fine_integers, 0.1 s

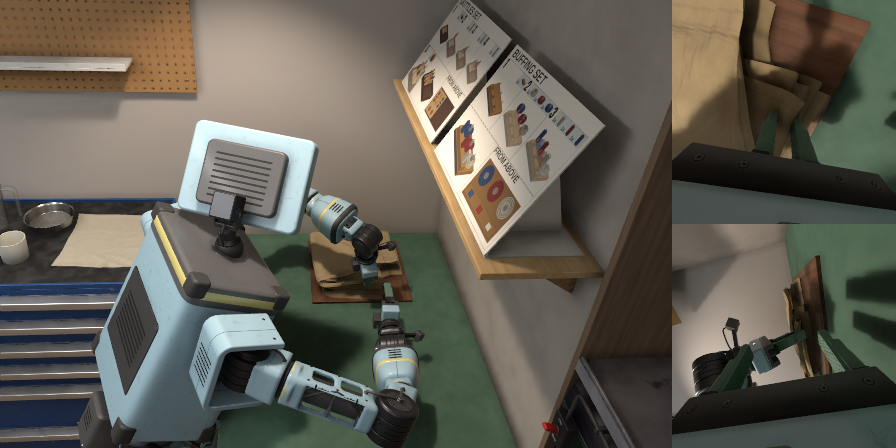R 580 -21 93, 45 89 -7, -3 -6 -100, 90. L 595 123 58, 19 23 -96, -24 -93 -27, 19. Base. Camera -190 -1099 1241, 40 73 -56, 89 -45 4
57965,-2105,9295,-16101,3825,-3523,8972,59538,12299,5820,-28505,3917,-2305,1904,0,0,0

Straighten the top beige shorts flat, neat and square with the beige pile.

57991,-2090,9288,-16089,3811,-3528,8972,59530,12307,5817,-28511,3913,-2302,2202,0,-10,1
